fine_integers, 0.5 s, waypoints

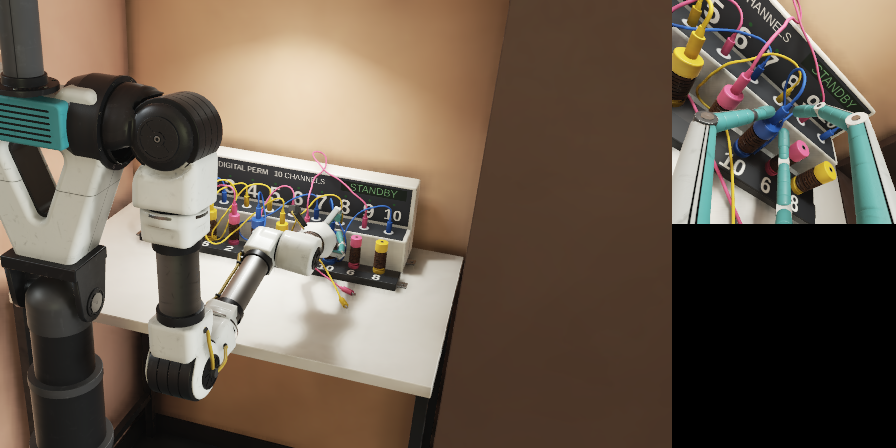R 635 -309 120, 97 -1 -23, 4 -98 21, 27, tips 0 -20 200, 17 10 200, -17 10 200. Base. Camera -886 -646 864, 88 19 -43, 25 -97 8
63503,-30892,11970,23454,2475,18528,2671,0,-1980,19982,1683,984,19963,-1740,977,19977,0,0,0

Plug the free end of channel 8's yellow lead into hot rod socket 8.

56749,-31102,13627,24675,2379,16181,2674,0,-1984,19993,1681,959,19951,-1775,1011,19977,-4,49,7
